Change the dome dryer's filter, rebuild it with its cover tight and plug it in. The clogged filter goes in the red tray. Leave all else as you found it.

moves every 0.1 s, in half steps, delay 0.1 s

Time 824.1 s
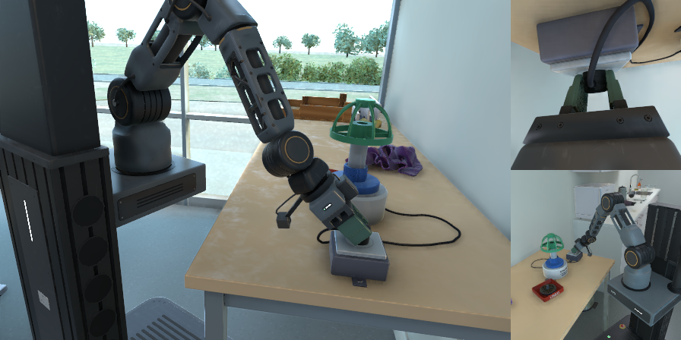C520 R554581393572569489514501599031e477481432

hold
hold
R498494500502500500521
hold
hold
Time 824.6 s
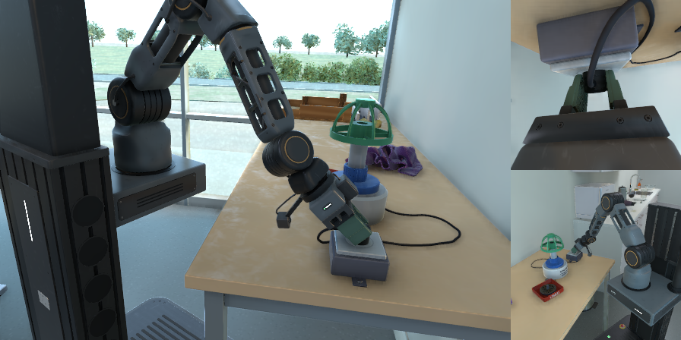C520 R554581393572569489514501599031e477481432

hold
hold
hold
hold
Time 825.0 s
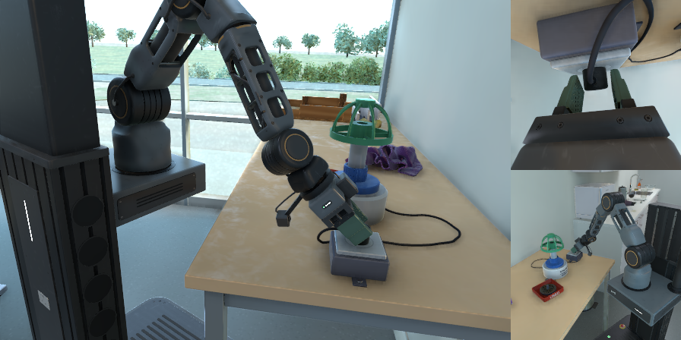C520 R554580393572569489514500599052e477480432

hold
R496496502
R490488503
R478470502
